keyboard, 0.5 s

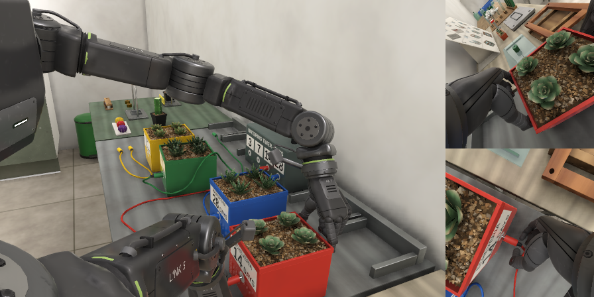R 2 445 462, 4 52 86, 23 83 -51, 11, tips 15 23 90, 14 56 92, 5 37 63, -8 33 55, -18 33 50. L 175 397 524, -12 99 6, -38 -10 92, 44, tips 13 0 101, 13 -77 102, 5 -36 63, -8 -34 55, -18 -33 50. Base. Camera 1300, 0 38 92, 100 -1 0

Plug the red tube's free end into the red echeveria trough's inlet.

R> f1 s1 x6 thumb 0 4 1 index 1 -5 0 L> thumb -1 -1 -1 index -1 -1 0
